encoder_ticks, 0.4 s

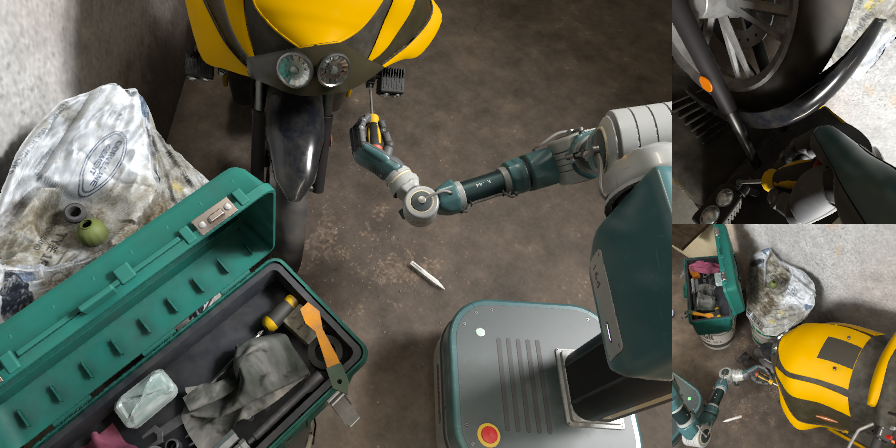R joints -17 36 -11 106 -72 -73 7, 402 -468 529, 0 -98 18, 100 0 0, 18, tips 16 29 124, 22 64 125, 4 58 124, -12 58 122, -28 60 110. Torso joints 355. Camera 434 270 1361, 3 -50 -86, -100 -7 0
1857,2456,1918,3248,1232,1216,2125,18,16,29,124,22,64,125,4,58,124,-12,58,122,-28,60,110,355

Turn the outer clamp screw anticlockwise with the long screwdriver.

1855,2464,1927,3241,1241,1225,2133,3,20,63,110,21,45,118,5,52,121,-12,58,122,-28,60,110,355
